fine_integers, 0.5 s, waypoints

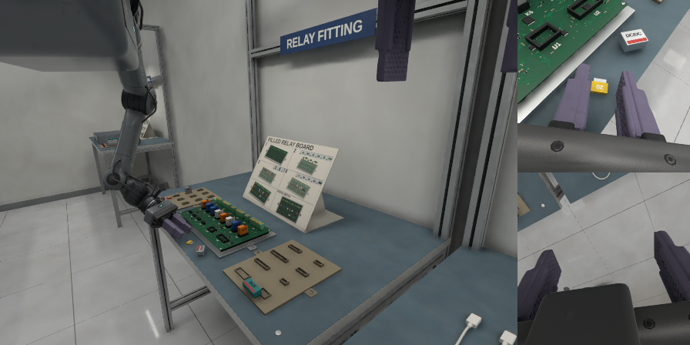R 329 -360 462, 0 0 -100, 0 -100 0, 94. L 137 298 34, 62 -61 -50, -70 -72 0, 28. Base. Camera 115 -525 443, 31 91 -28, 94 -34 -4
32923,-35962,46204,-31412,-2,0,9400,13705,29775,3411,22530,-9176,13042,2783,0,0,0

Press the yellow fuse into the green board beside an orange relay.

32932,-35959,46204,-31411,-3,0,9400,14250,29320,2341,22545,-9167,13022,2783,8,-12,-1
